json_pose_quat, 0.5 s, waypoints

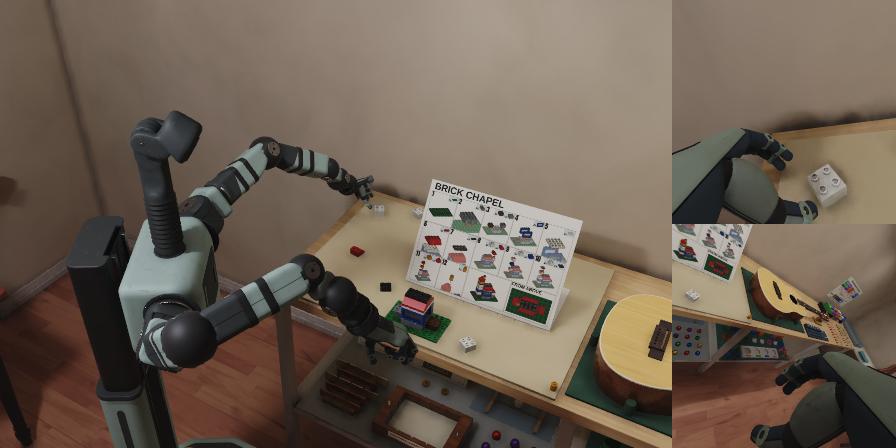R 512 -269 334, 0 -1 -100, 100 8 -1, 45, tips 12 10 104, 19 68 105, 5 68 105, -8 34 55. L 518 693 57, 50 0 -87, -1 -100 -1, 46, tips 13 -10 104, 20 -69 105, 5 -68 105, -8 -34 55. Base. Camera 427 -1229 1335, -1 81 -58, 100 -1 -2
{"right": {"position": [0.512, -0.269, 0.334], "rotation": [0.001, 0.677, 0.736, -0.004], "gripper": 0.045, "thumb": [0.012, 0.010, 0.104], "index": [0.019, 0.068, 0.105], "middle": [0.005, 0.068, 0.105], "ring": [-0.008, 0.034, 0.055]}, "left": {"position": [0.518, 0.693, 0.057], "rotation": [0.003, -0.966, 0.005, -0.257], "gripper": 0.046, "thumb": [0.013, -0.010, 0.104], "index": [0.020, -0.069, 0.105], "middle": [0.005, -0.068, 0.105], "ring": [-0.008, -0.034, 0.055]}, "base": [0.000, 0.000, 0.000]}

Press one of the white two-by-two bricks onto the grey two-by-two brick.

{"right": {"position": [0.513, -0.269, 0.333], "rotation": [0.000, 0.677, 0.736, -0.004], "index": [0.019, 0.069, 0.105], "middle": [0.005, 0.069, 0.105], "ring": [-0.008, 0.033, 0.054]}, "left": {"position": [0.549, 0.690, 0.028], "rotation": [0.000, -0.966, 0.014, -0.259], "middle": [0.006, -0.068, 0.105]}}
